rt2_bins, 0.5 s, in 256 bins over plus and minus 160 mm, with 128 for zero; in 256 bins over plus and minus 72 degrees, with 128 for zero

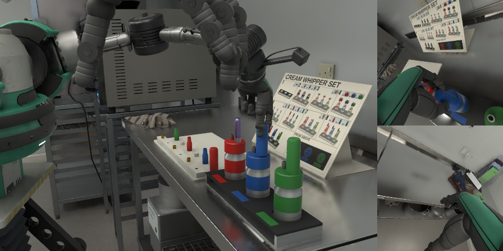R 339 -404 398, -1 0 -100, 98 -19 -1, 96, tips 15 -12 123, 21 106 124, 4 106 125, -13 107 122, -28 104 102. L 559 105 208, 0 -1 -100, -41 -91 0, 23, tips 15 -27 125, 24 -65 126, 6 -65 126, -10 -40 66, -21 -39 60. Base. Camera 351 -692 426, 5 97 -25, 100 -6 -3

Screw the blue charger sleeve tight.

0 128 128 128 128 128 128 0 128 128 128 128 128 128 128 128 128 128 128 128 128 128 128 128 128 125 128 128 95 245 130 107 120 127 138 125 128 138 124 128 128 124 129 128 124 128 128 128
